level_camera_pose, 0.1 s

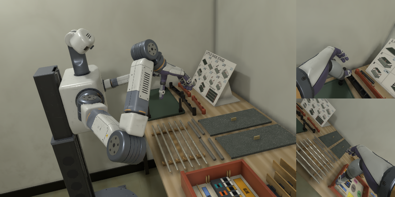R 58 388 875, 5 100 4, 87 -6 48, 96, tips 15 -12 123, 21 106 124, 4 106 125, -13 107 122, -28 104 102. L 40 629 1756, 80 55 24, 7 31 -95, 34, tips 15 -22 125, 23 -71 125, 6 -71 125, -10 -40 65, -22 -40 59. Base. Camera 1572, -5 42 90, 99 11 0
R515597469505600504587494548096t500500500i500500500m500500500r500500500l500500500 L510657689580555524507531405034t500500500i500500500m500500500r500500500l500500500 B500500500

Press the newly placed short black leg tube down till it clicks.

L513656689565572522493534406034t500501500r500500501l501500500
